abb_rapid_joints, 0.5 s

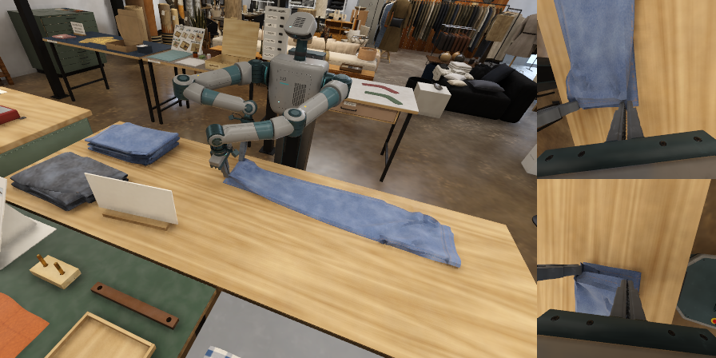R joints 86 36 -102 138 -121 88 15, 475 -136 874, 32 0 -95, -95 0 -32, 3. L joints 81 -13 -85 40 -86 98 -35, 625 -143 868, -31 0 -95, 95 1 -31, 4. Torso joints 684. Base. Camera 1506 341 1617, -76 -24 -61, -35 93 8
T_ROB_R: MoveAbsJ [86.5,36.0,-102.1,138.3,-120.8,87.6,14.8], vmax, fine, tool0;
T_ROB_R: g_MoveTo 2.8;
T_ROB_L: MoveAbsJ [81.0,-13.2,-85.4,40.5,-86.2,98.2,-35.2], vmax, fine, tool0;
T_ROB_L: g_MoveTo 4.4;
Set_torso [684.2];
Set_base [0.0,0.0,0.0];

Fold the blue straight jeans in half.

T_ROB_R: MoveAbsJ [86.1,37.0,-102.3,140.8,-121.2,88.1,15.7], vmax, fine, tool0;
T_ROB_R: g_MoveTo 3.3;
T_ROB_L: MoveAbsJ [81.8,-16.3,-85.6,33.0,-86.6,98.6,-39.7], vmax, fine, tool0;
Set_base [0.1,-0.1,0.0];
